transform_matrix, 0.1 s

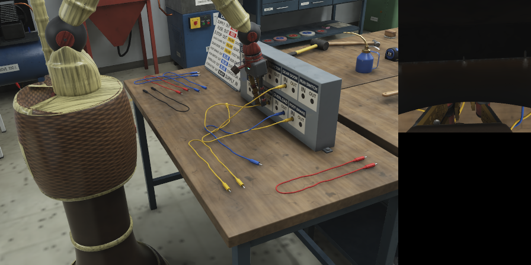R 697 -100 81, 19 0 -98, -2 -100 0, 11. Base. Camera -33 -1325 716, 31 82 -47, 92 -38 -7
matrix: 0.981 -0.017 0.192 0.697 -0.017 -1.000 -0.001 -0.100 0.192 -0.002 -0.981 0.081; gripper: 0.011
base: 0.000 0.000 0.000

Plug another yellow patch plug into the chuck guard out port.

matrix: 0.978 -0.015 0.210 0.708 -0.015 -1.000 -0.003 -0.101 0.210 -0.001 -0.978 0.084; gripper: 0.000
